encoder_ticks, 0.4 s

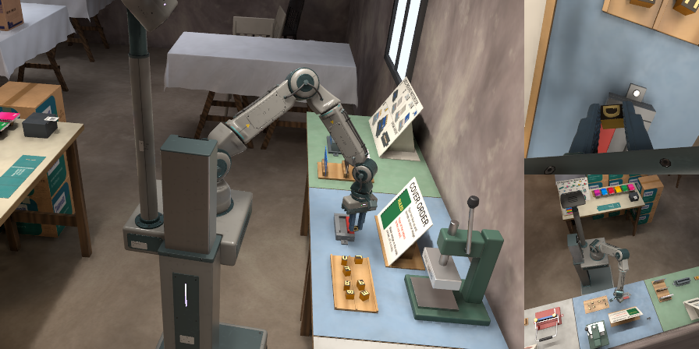R joints 48 52 -34 103 43 38 -136, 199 -494 66, -2 -1 -100, -48 88 0, 23. Torso joints 584. Base. Camera -1305 -346 1107, 86 11 -50, 16 -99 6
2598,2641,1656,3220,2541,2486,498,23,584,0,0,2048

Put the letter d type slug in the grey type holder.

2265,2826,1415,3166,2440,2558,925,12,584,0,0,2048
